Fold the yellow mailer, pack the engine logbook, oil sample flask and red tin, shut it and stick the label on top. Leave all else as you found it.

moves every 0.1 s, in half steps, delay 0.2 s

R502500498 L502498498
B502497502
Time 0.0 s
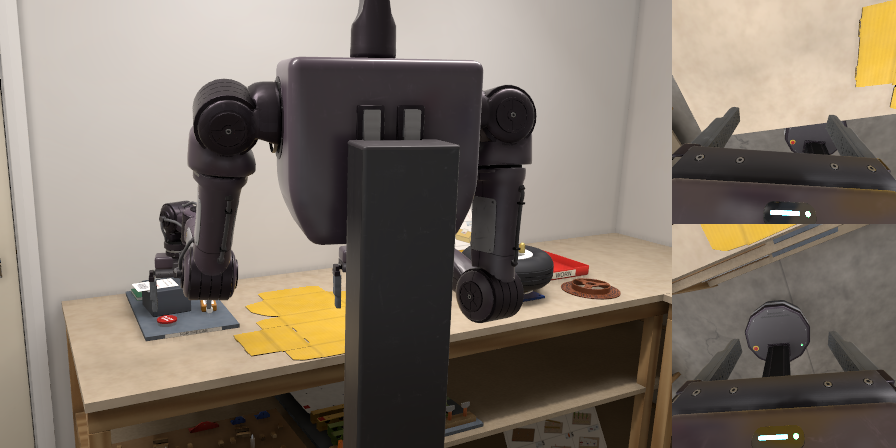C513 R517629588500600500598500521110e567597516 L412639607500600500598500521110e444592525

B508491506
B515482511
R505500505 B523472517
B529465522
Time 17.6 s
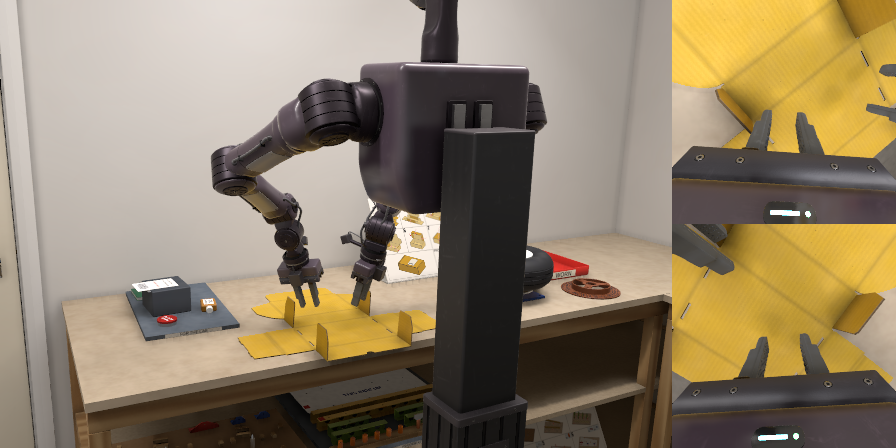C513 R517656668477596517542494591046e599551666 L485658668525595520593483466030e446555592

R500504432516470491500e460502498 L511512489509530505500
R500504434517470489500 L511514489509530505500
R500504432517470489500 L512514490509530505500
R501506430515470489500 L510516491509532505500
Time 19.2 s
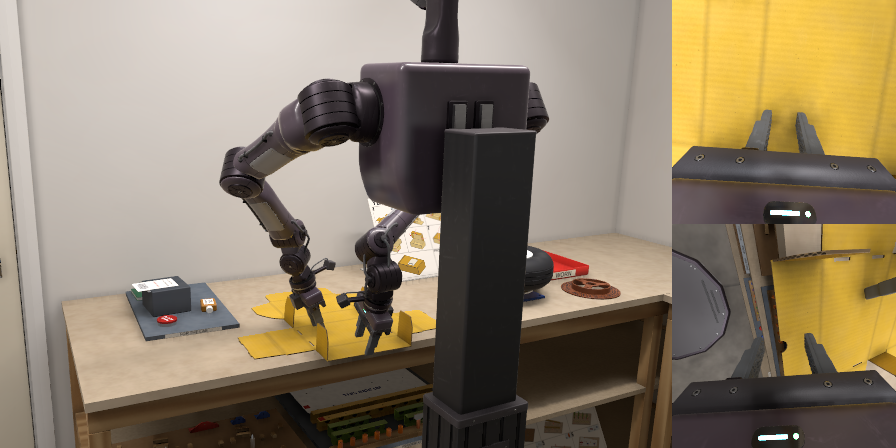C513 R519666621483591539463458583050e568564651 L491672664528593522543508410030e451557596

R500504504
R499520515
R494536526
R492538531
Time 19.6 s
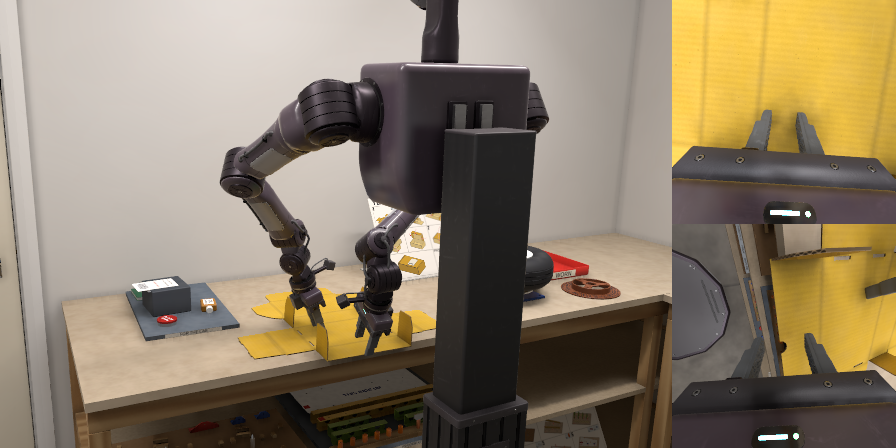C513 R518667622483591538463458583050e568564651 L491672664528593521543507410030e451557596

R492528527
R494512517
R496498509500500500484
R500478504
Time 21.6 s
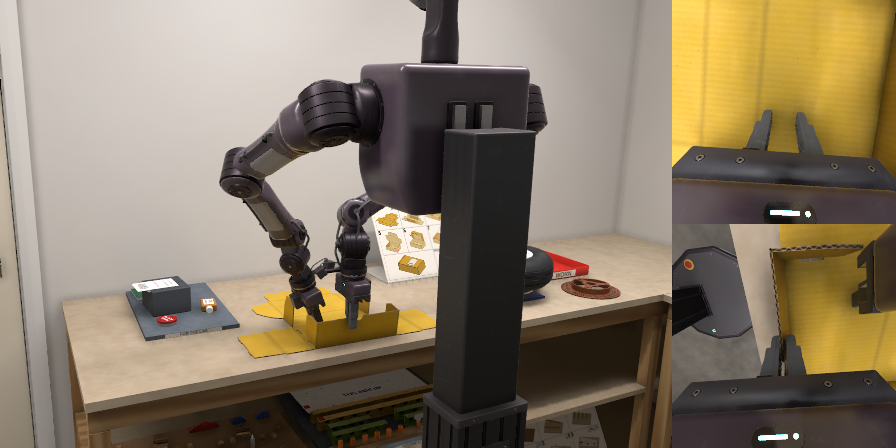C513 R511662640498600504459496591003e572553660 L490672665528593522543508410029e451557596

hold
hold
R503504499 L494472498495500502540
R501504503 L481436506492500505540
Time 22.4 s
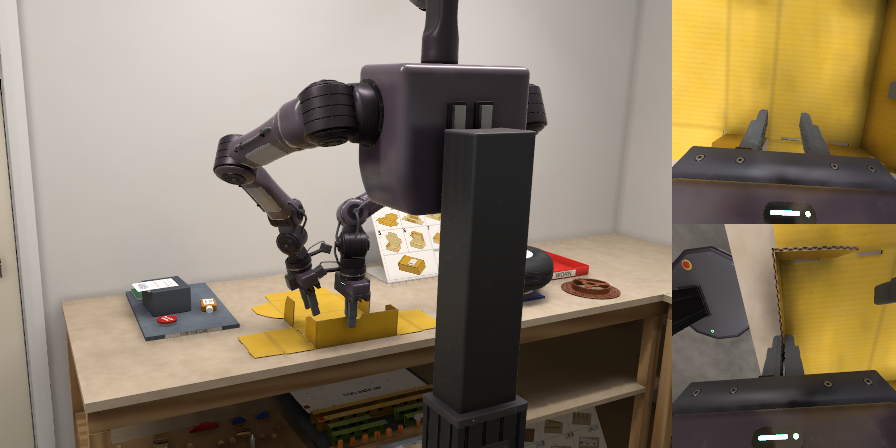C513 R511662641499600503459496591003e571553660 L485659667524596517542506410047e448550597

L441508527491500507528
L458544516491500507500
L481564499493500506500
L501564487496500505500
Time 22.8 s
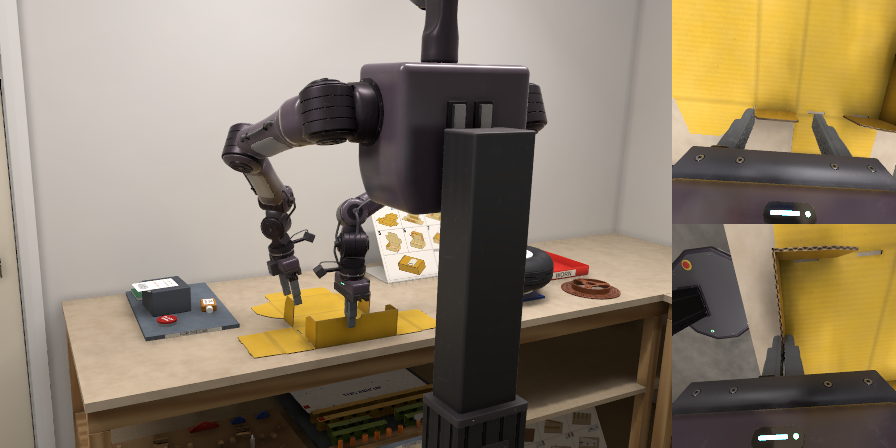C513 R511662641499600503459496591003e571553660 L471657673519598510541501409079e452545603

L511540470
L517508461
L514484463
L515474465
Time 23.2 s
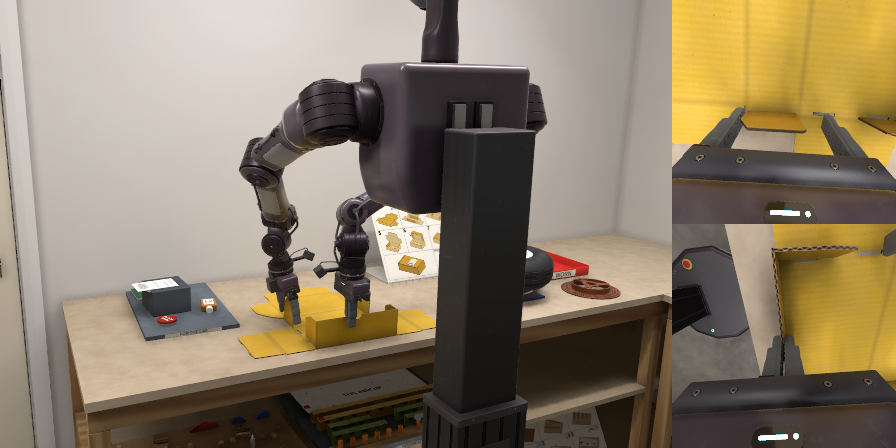C513 R511662641499600503458497591003e571553659 L471667671516598507541500409097e461553606

L518468464
L519468460496502499500
L521472455
L524476449
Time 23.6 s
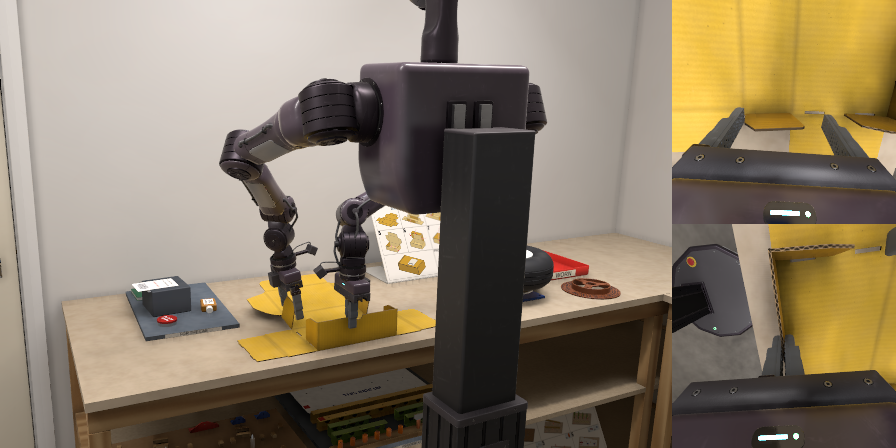C513 R511662640500600501457499590003e571553660 L473661666515598509542502409098e451548601

L525484445
L525492445e482490485
L525500445
L522506446492500499460
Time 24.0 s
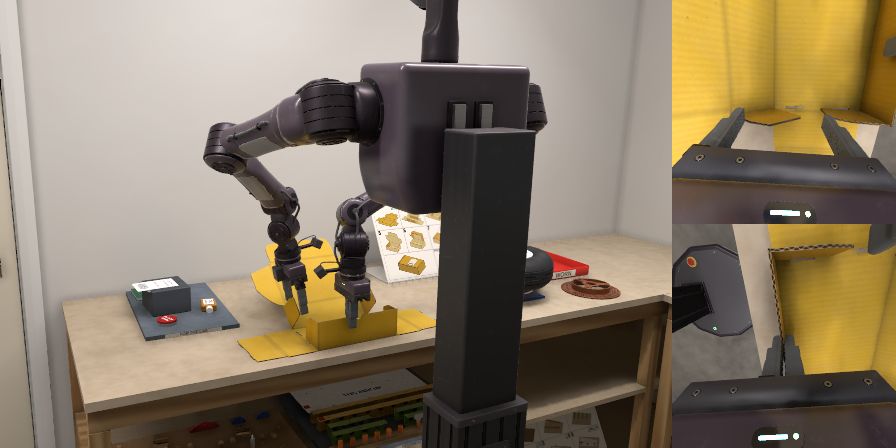C513 R511662640500600501457499590003e571553660 L476655658515598510541503409098e443544595

L520512452490500505500
L518516460488500510500
L513516471487500512500
L507514488489500511500
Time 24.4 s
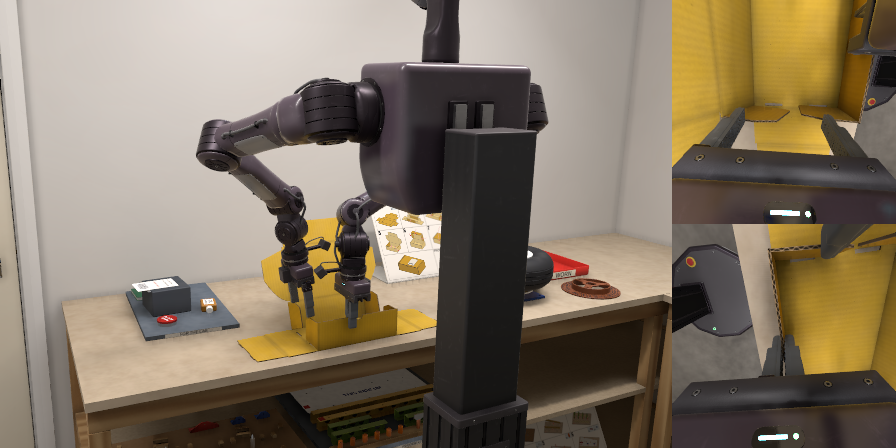C513 R511662640499600502457498590003e571553659 L480654650511599509541503409090e440542592

L503514499
L500514500495500502500
L498516499
hold
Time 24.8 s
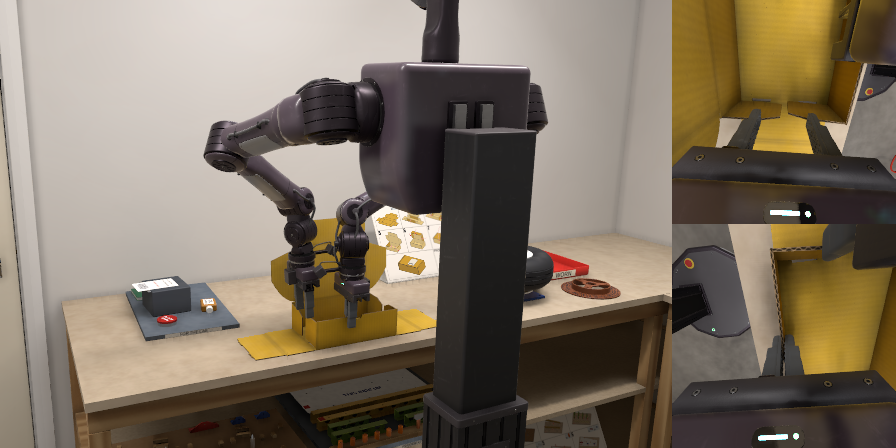C513 R511662640499600502457497590003e571553659 L481656648505600503541501409057e443543596

hold
R503504503502504501516
hold
hold
hold
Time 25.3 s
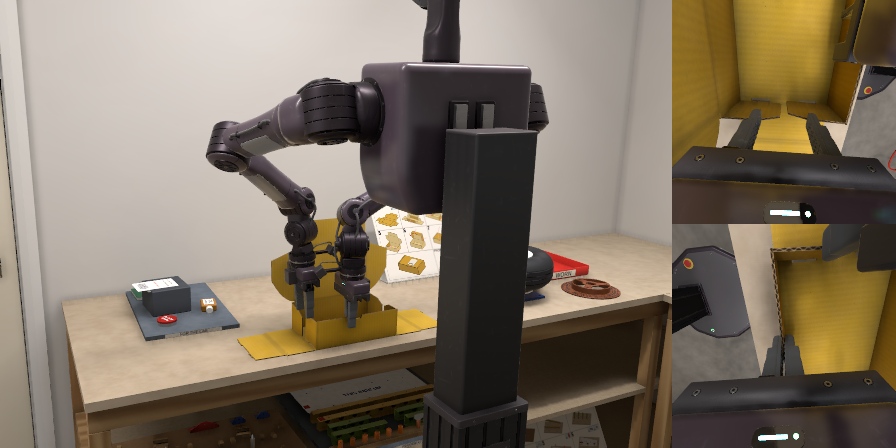C513 R511662640499600503457497590003e571553659 L481656648505600502541500409057e444543597

hold
R499500502500502500500
R502480501500510500540
R508444501500524500540e516474519
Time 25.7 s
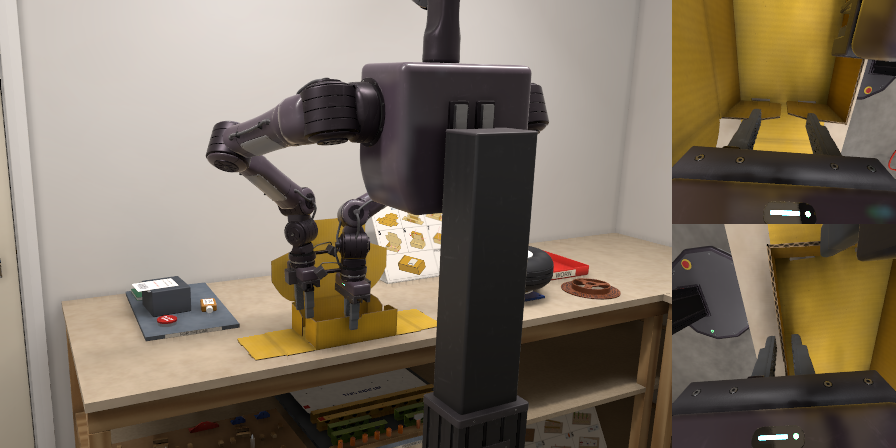C513 R511662641499600503459496591019e571553659 L481656648504600502541500409056e444543597

R522426510499534502540e534464528
R540432524501536503528
R557452537502536501500
R566474546500536500500
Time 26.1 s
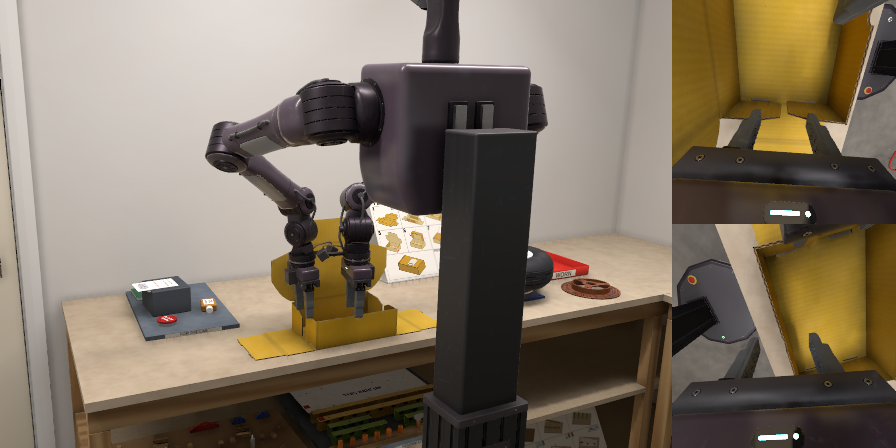C513 R514650642498600504477496597069e575549663 L481656648505600502541500409056e444544597

R568488552499536502500
R570494552499536502500
R570498552499536502500
R570500552499536502500e575488499
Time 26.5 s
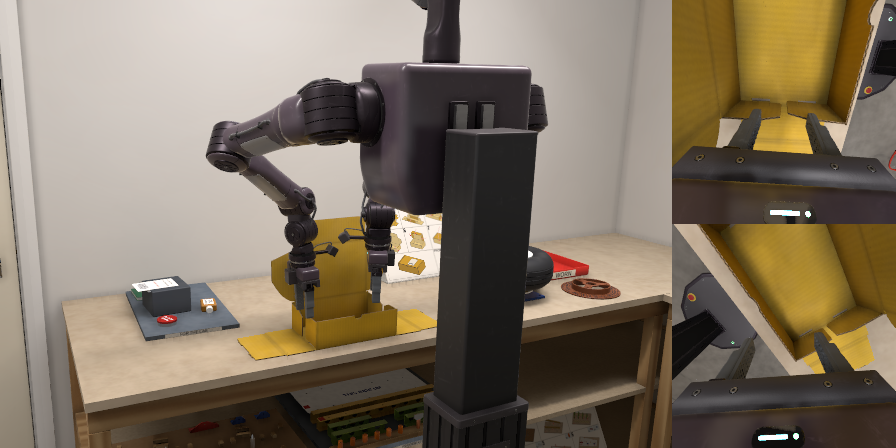C513 R529645653498600505505495600075e592545668 L481656648504600502541500409056e444543596

R568506552501536503500e570484497
R567514553501536503500
R565524555499536502500
R560530555499536502500
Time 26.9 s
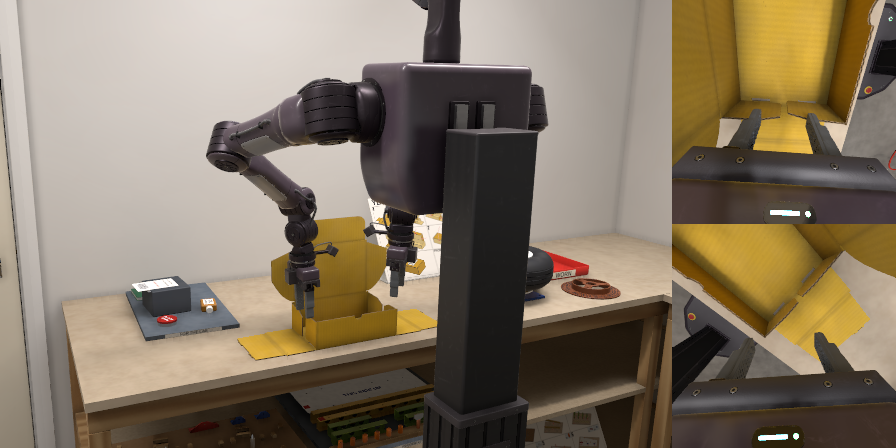C513 R544645664498600506533495594075e609542668 L481656648504600502541500409056e444543596

R559534554501536503500
R557536552501536503500
R557538552501534503500
R557538554501534503500
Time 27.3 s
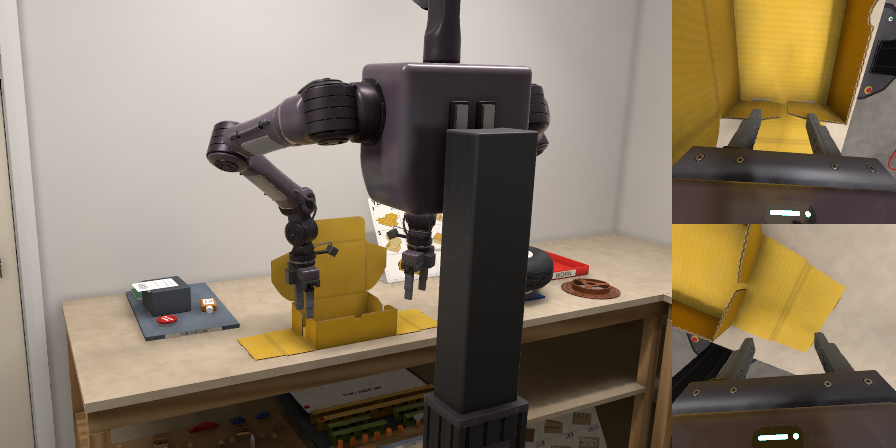C513 R558652676497600506558496582075e621543664 L481656648504600502541500409056e444543596

R557536554501536503500e516506491
R557536552499536504500e511504493
R557536552499536504500
R557536552501536503500
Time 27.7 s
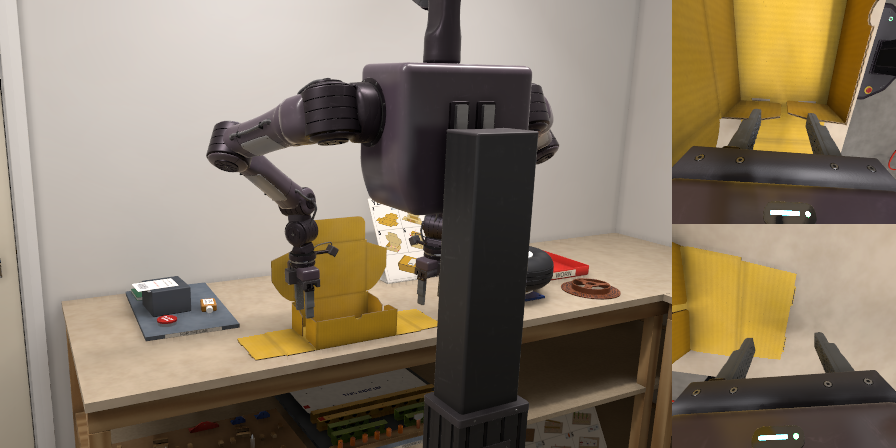C513 R571661688497600507578498563075e627545662 L482656648504600502541500409056e444543596

R545528540501528503500
R519512518
hold
R496498499
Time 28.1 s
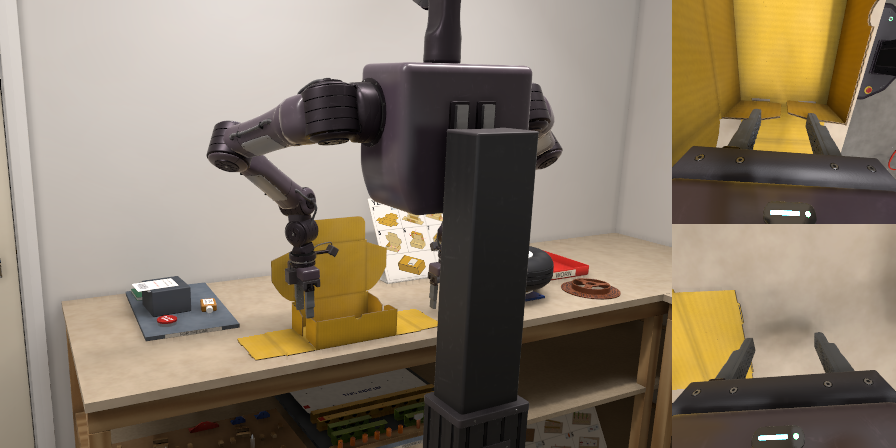C513 R582668698496600507590500544075e628548660 L482656648504600502541500409056e444543596

hold
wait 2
R496500499
hold
hold
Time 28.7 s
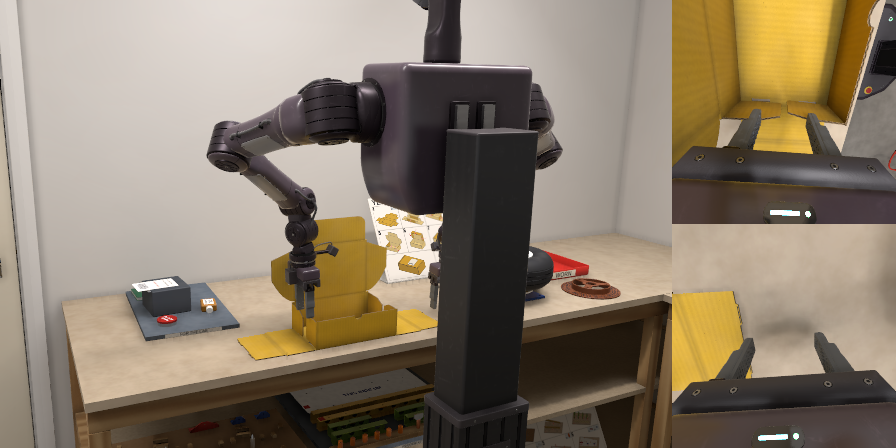C513 R582668698496600508590500544075e628548660 L482656648504600502541500409056e444543596

hold
R494522498
R489542496500502500500
R482530491
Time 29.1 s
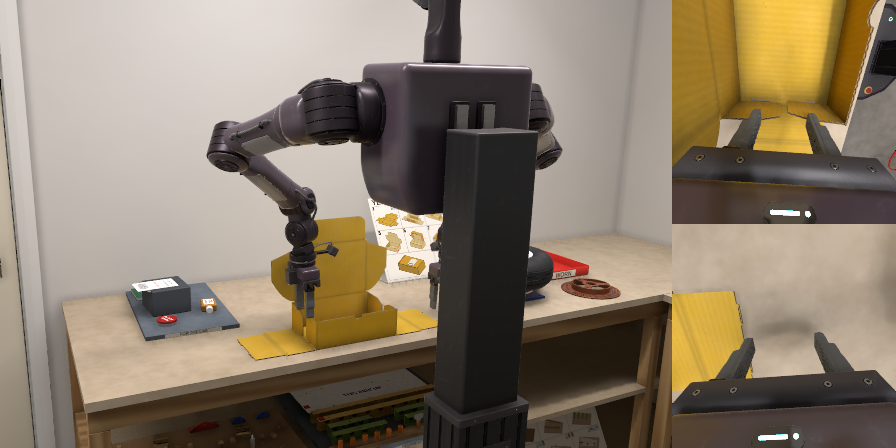C513 R581668698496600508590500544075e628548660 L482656648504600502541500409056e444543596

R480506490
R483484494500500506500
R489468496499500513500
R479452492500500517500
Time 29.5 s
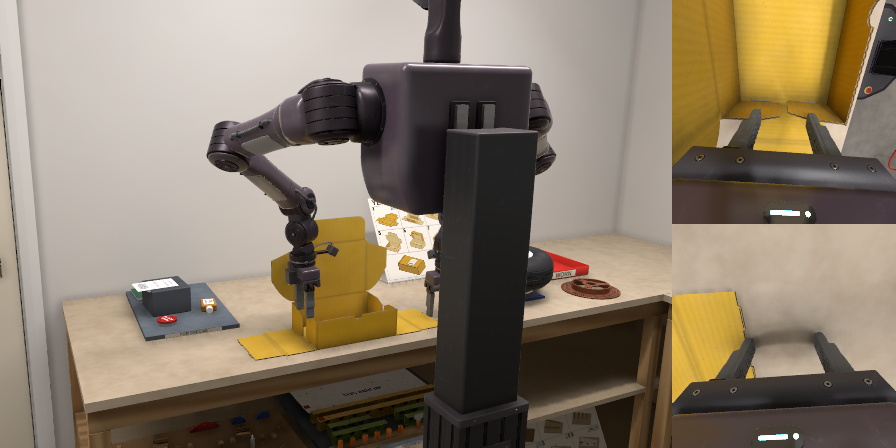C513 R579673697496600508590500543074e625552660 L482656648504600502541500409056e444543596

R471444487500500522500
R458446482502500524500e538472489
R449456476504500523500
R443480474508502518500
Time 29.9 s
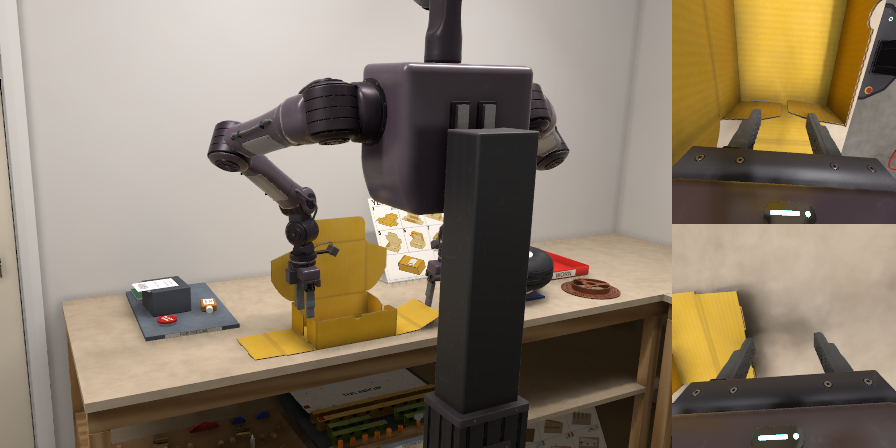C513 R577665696485599508590510543074e633547657 L482656648504600502541500409056e444543597

R443504474511504515500
R445526475513504511500
R453532478516504508500
R460506481516502508500
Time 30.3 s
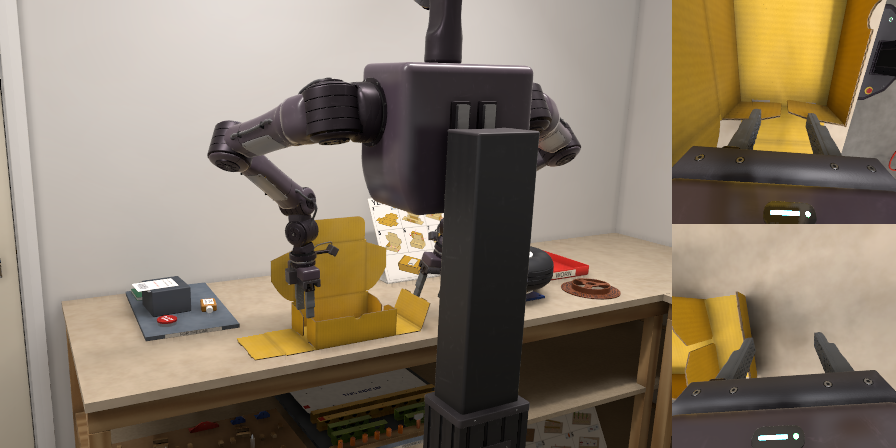C513 R566660691472595514588520542075e638546655 L482656648504600502541500409056e444543597

R465476480516502508500
R463460479515504506500
R457458479513502505500
R449462476512500502500e490496509
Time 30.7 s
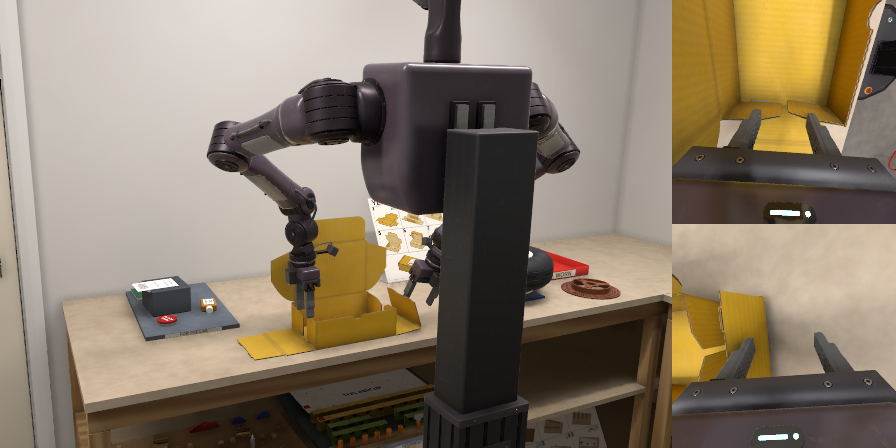C513 R558661687466591526588521542075e638549654 L482656648504600502541500409056e444543596

R445468475511502498500
R442478474509500493500
R440486473506500489500
R442498474505500487500
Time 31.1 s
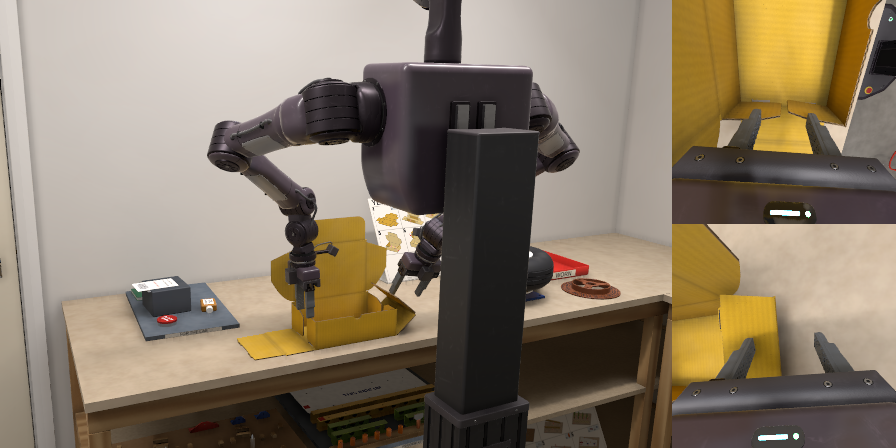C513 R548653682466587535589518542075e636549655 L482656648504600502541500409056e444543597

R447510476506500485500
R457516479508500486500
R463520484508500486500e437528508
R476534489504500489500e449522504
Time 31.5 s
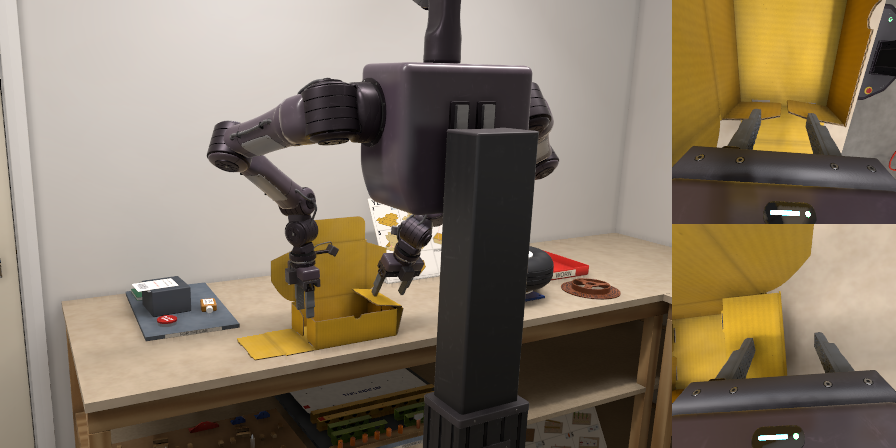C513 R536652676474588539590508543075e624555658 L482656648504600502541500409056e444543597

R487544495501500496460e467520498
R503548499501500498460e482514497
R509544504500500500460
R509542504
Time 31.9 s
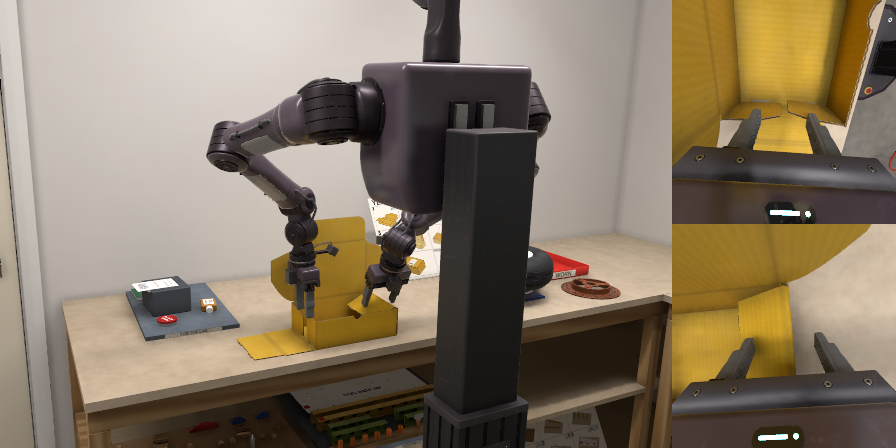C513 R530659674480588543590500543075e614561659 L482656648505600503541500409056e444543597

R511538504
R507524503501500498460
R502508501501498498473
hold
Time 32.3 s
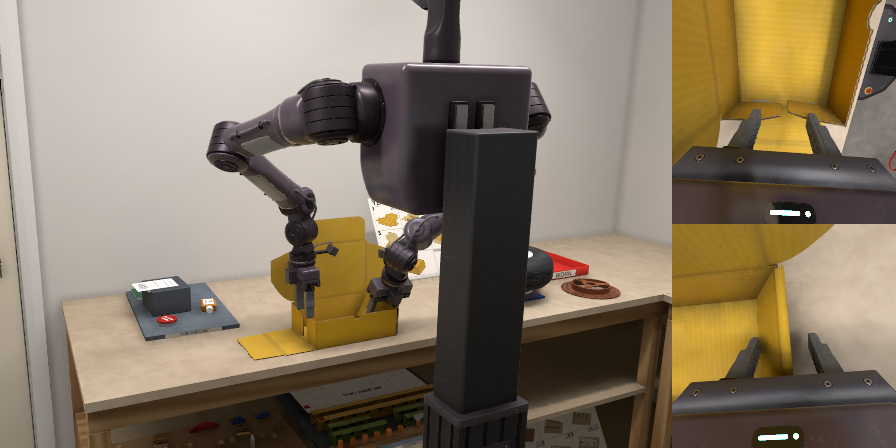C513 R532668675480588543590500543053e612563658 L482656648505600502541500409056e444543597

R507502503499500497472
hold
hold
hold
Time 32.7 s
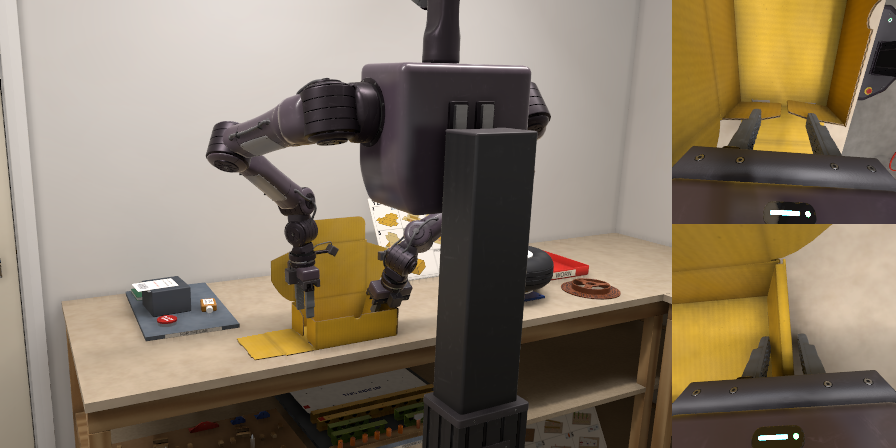C513 R531669674479588542590501544027e612563658 L482656648505600503541501409056e444543597

R498510499
R498520499
R498526499500500500497
R499530497500500500504
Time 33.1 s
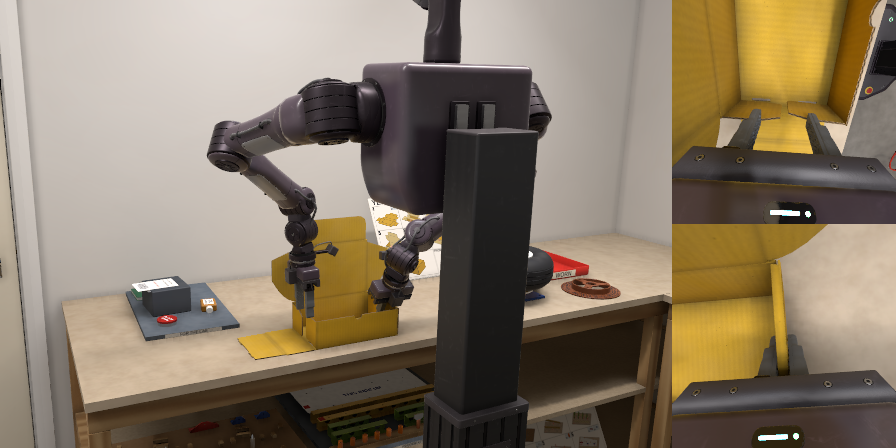C513 R533668675480588542590500543009e612563658 L482656648504600503541501409056e444543597

R499530497
R499532497
R499536497
R499538497
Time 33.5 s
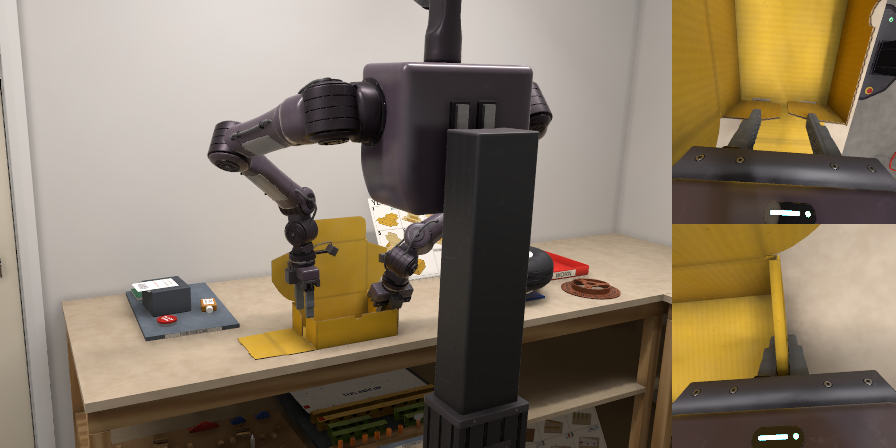C513 R533670675480588543590499543010e611564657 L482656648504600503541501409056e444544597

R499538497
R498540499
hold
R498540499
